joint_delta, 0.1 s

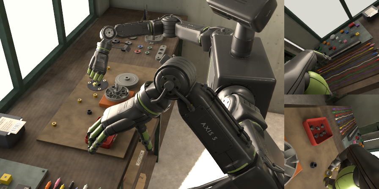R joints 75 50 -77 76 115 -63 -92, 569 -231 146, 38 7 -92, -18 98 0, 5, tips 15 33 124, 16 62 125, 7 44 68, -10 41 61, -22 40 55. L joints 33 100 16 106 103 -98 19, 327 441 457, 0 0 -100, -100 0 0, 96, tips 15 12 123, 21 -106 124, 4 -106 125, -13 -107 122, -28 -104 102. Torso joints 400. Base. Camera 227 951 976, 9 -80 -59, -99 -12 1

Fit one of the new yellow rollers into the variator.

R467530533499539471370495t500504499i501496499m500500500r500500500l500500500 L499500500500500501500500 B500500500
